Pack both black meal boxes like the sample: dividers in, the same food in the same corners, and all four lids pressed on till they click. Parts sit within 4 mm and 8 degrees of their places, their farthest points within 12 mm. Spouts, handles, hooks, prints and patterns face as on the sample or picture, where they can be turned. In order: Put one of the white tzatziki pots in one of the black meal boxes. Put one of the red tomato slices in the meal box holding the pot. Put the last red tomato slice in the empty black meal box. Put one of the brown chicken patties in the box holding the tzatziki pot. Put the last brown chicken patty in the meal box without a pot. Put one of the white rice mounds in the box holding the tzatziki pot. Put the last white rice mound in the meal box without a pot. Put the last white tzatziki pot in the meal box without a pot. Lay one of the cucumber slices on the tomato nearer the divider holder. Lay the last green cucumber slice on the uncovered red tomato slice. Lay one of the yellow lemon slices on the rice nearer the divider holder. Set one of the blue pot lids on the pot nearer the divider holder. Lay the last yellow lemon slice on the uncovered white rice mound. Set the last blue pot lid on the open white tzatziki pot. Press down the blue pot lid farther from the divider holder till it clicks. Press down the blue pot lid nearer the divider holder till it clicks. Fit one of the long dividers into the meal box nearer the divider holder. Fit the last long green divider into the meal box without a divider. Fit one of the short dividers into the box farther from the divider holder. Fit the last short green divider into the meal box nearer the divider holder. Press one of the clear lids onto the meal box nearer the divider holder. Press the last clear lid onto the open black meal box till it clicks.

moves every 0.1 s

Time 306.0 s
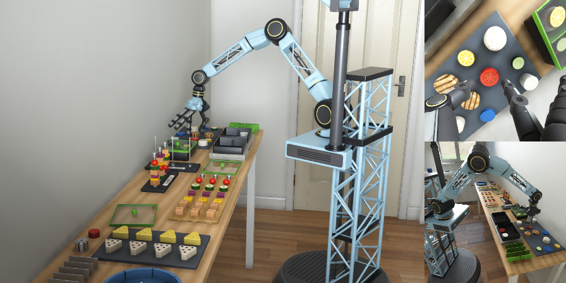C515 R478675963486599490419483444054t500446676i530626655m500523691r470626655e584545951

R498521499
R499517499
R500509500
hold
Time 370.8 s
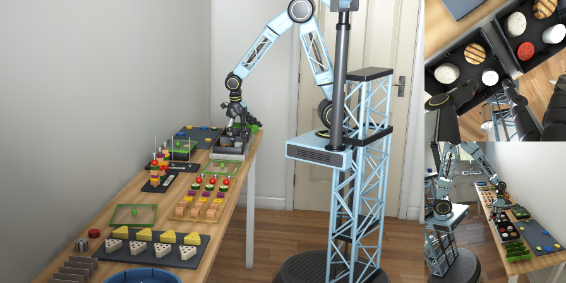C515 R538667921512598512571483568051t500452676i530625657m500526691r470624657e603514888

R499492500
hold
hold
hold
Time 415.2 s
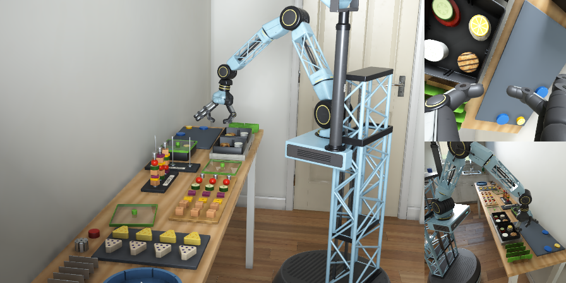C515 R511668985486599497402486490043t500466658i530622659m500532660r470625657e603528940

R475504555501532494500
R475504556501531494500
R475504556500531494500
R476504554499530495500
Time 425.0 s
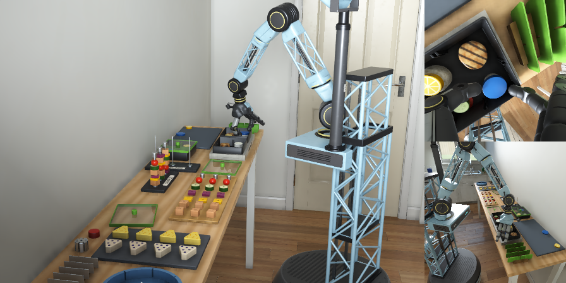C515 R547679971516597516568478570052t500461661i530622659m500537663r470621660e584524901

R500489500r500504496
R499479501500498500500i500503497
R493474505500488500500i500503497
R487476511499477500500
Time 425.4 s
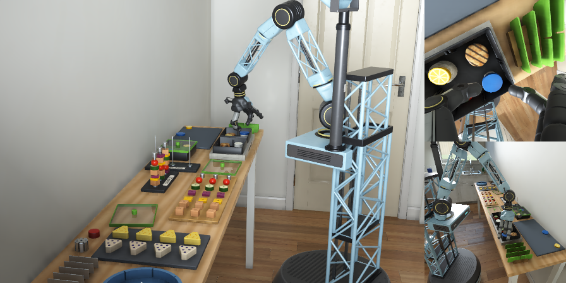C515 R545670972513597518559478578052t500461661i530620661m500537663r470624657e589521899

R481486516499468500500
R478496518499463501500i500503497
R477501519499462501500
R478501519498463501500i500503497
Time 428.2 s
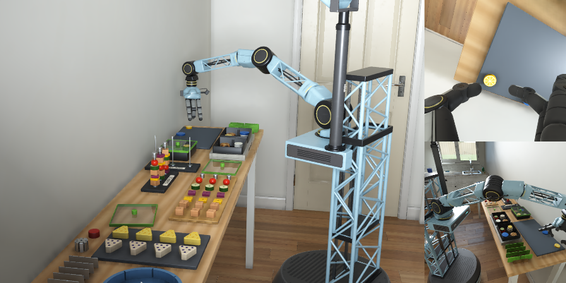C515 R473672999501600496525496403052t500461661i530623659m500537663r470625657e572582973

R486525510502478501500
R493526505501490500500
R498518500
R500508499
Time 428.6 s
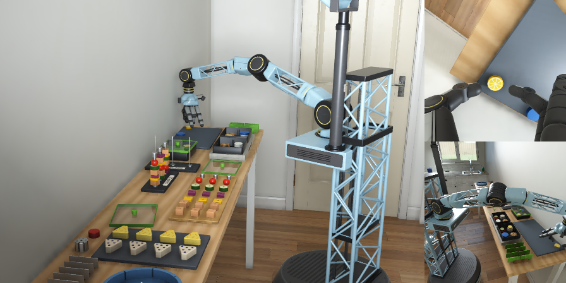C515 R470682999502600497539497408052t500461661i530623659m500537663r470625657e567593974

hold
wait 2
R500500500
hold
hold
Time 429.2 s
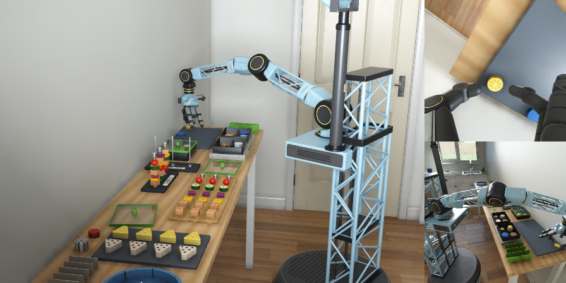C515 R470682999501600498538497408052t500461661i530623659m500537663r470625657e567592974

R498504499t500504497i500502498m500497497
R497509499500500501500t500504499i500501499m500495499r500499501
R498512499t500513496i500499501m500480493r500495505
R500511500t500501498i500502498m500499498r500501500
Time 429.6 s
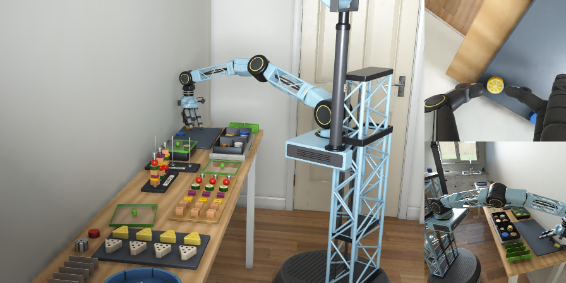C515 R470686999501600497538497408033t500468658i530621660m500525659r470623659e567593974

R500509500t500499499i500503497r500501499
R500509500
R500505500i500504496r500502498
hold
R500501500r500504496
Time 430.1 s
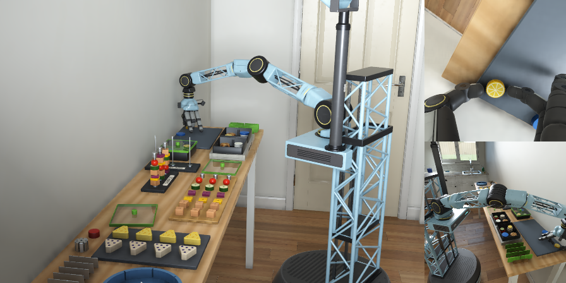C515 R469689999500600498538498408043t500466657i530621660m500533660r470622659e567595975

Ri500505496
Rt500503501i500503497m500499501r500502498
Rt500506501m500495501
Rm500492500r500503497
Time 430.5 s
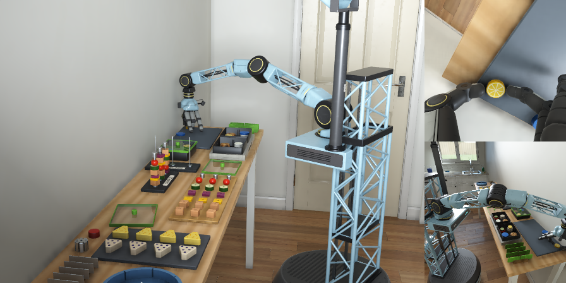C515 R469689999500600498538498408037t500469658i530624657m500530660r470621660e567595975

Rm500495500
Rt500503500m500495500
Rt500499500i500499501m500498499r500503497
Rt500500499i500494505m500496498r500499500
Ri500493506m500497498r500497502
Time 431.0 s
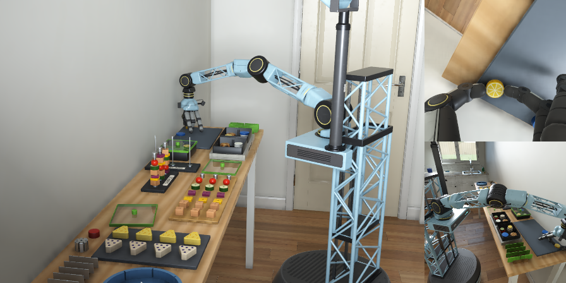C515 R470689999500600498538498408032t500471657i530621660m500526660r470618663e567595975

Rt500502499i500492506m500496498r500497502
Ri500492506m500496499r500498501
Ri500492506r500499501
R500500500i500492505
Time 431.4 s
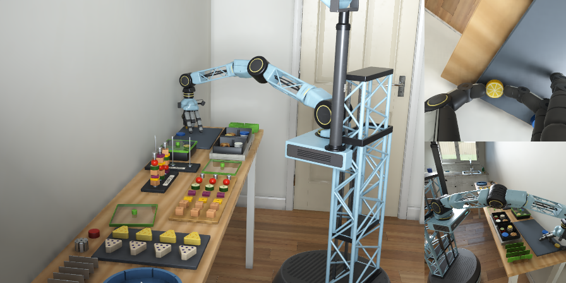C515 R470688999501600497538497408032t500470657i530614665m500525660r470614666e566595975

R500497501t500503499i500492505
R500493501r500499500
R499489500i500494504
R500488500
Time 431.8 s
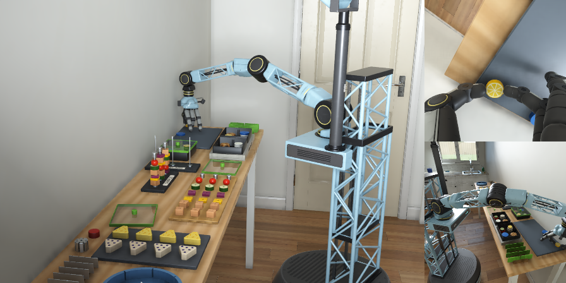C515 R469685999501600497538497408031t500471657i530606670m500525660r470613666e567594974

R500492500r500495503
Rr500493504
R500500500
hold
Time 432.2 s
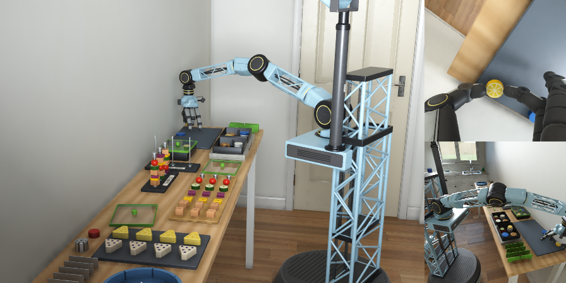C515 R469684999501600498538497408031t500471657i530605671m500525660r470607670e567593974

R500498500
R500491500
R500482498
R503470492500502500500
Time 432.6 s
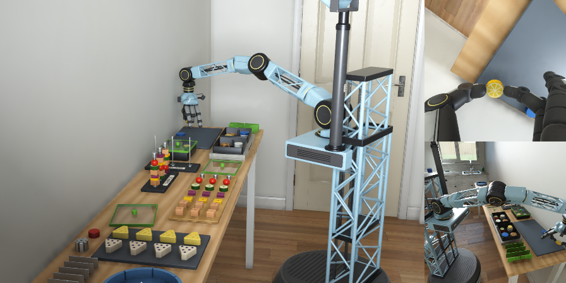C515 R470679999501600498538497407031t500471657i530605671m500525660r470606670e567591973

R506464484499504499500e512473496
R511473470498508499500
R515490459497511499500
R517497450497513499500
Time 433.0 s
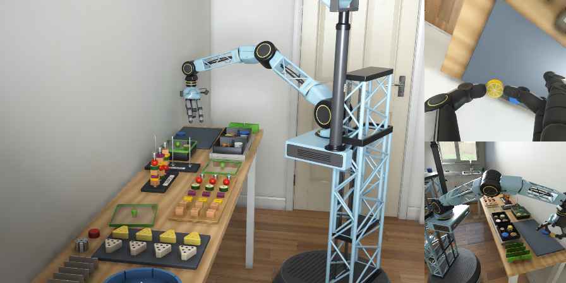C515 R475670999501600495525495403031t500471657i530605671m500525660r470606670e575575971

R519498444496515499500
R521499440496516500500
R522500438496517500500
R522499438495517500500
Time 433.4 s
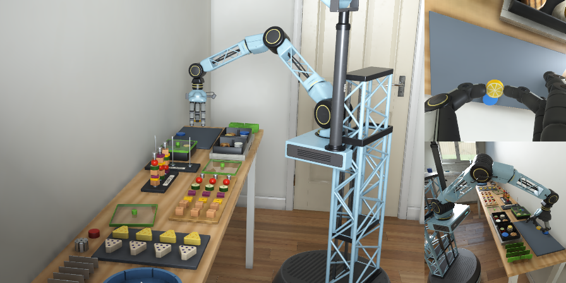C515 R484669989499600491500491400031t500471657i530605671m500525660r470606670e584556963

R522499438495516500500
R522499438495516500500
R522499437495517500500
R522500438495517500500
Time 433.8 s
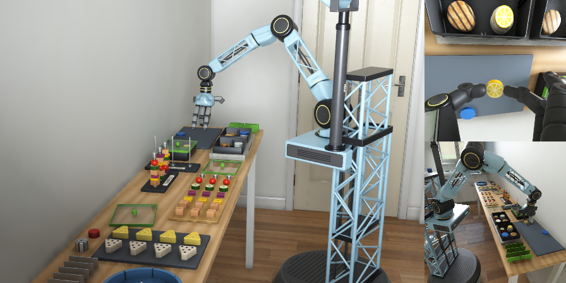C515 R494669962496599486475485404031t500471657i530605671m500525660r470606670e592541952

R522500438496516501500
R522499438496516501500
R522499438496517501500
R521499438496517501500
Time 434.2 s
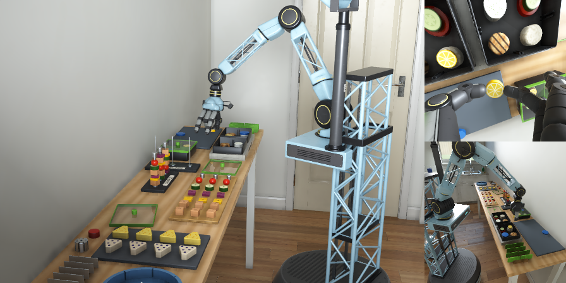C515 R504669935490598484452481414031t500471657i530605671m500525660r470606670e599529938

R521499437496516502500
R521500439496515502500
R521501443496515502500
R517504454497512501500
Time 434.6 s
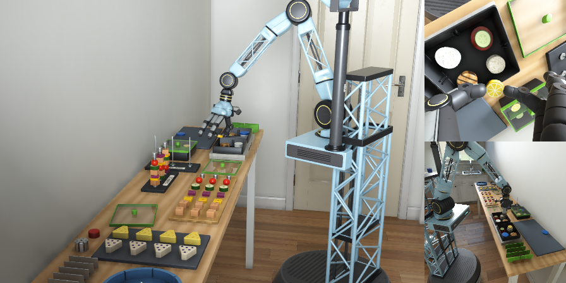C515 R513669909482597482434475429031t500471657i530605671m500525660r470606670e605520922

R511509469498508501500
R505511485
R502507495499501500500
hold
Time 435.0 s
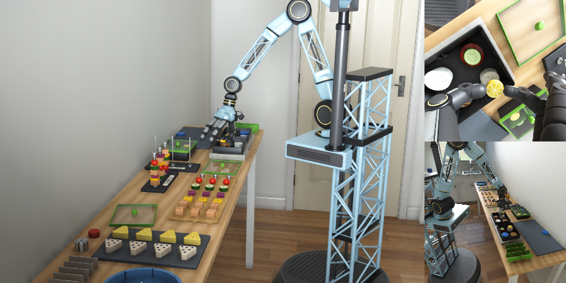C515 R515673903481597482431474433031t500471657i530605671m500525660r470606670e605518919

hold
hold
hold
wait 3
R500508501
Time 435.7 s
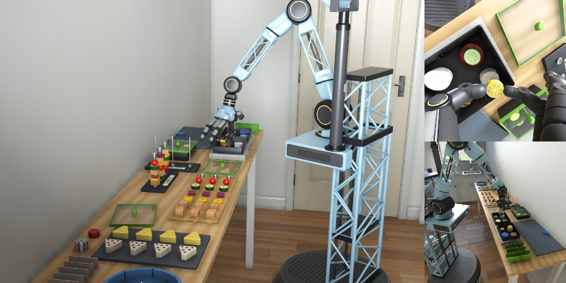C515 R515672903481597482431474433031t500471657i530605671m500525660r470606670e605519919

R501517501
R500518501
R500512501500501500500
R501506500
